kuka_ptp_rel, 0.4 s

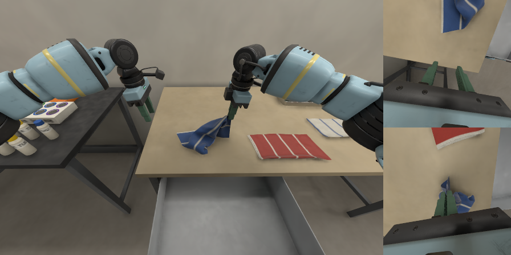R joints 123 25 -85 72 -87 96 136, 613 -158 973, 0 5 -100, -100 -1 -1, 3. L joints 125 30 -86 76 100 -93 -43, 599 161 992, 0 -15 -99, -100 1 0, 44. Torso joints 381. Base. Head 0 43. Camera 206 0 1289, 73 0 -68, 0 -100 0

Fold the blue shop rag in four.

R: PTP_REL {A1 -1.98, A2 2.55, A3 -1.62, A4 1.01, A5 -2.30, A6 -1.40, A7 -1.81}
R: GRIP(5.3)
L: PTP_REL {A1 -0.74, A2 -1.96, A3 -1.08, A4 -0.42, A5 -1.77, A6 0.15, A7 1.18}
